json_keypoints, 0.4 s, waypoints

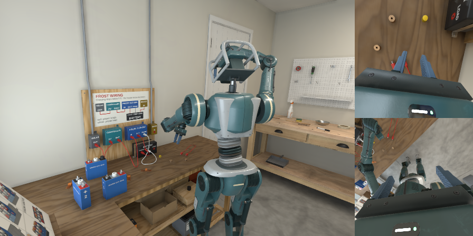R 337 -103 639, 0 0 -100, 0 -100 0, 110. L 521 176 111, -12 34 -93, 95 32 0, 36. Base. Camera -898 559 654, 94 -26 -22, -26 -97 3
{"right": {"points": [336.9, -102.7, 758.6, 336.9, -37.7, 638.6, 337.0, -167.7, 638.6]}, "left": {"points": [535.3, 134.4, 222.8, 547.2, 184.7, 110.9, 494.4, 166.8, 111.2]}, "base": [0.0, 0.0, 0.000]}

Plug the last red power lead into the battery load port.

{"right": {"points": [337.0, -102.7, 758.4, 337.0, -37.6, 638.4, 337.0, -167.6, 638.3]}, "left": {"points": [544.7, 92.7, 169.2, 541.8, 144.1, 57.3, 497.1, 110.9, 57.1]}, "base": [0.1, 0.0, 0.000]}
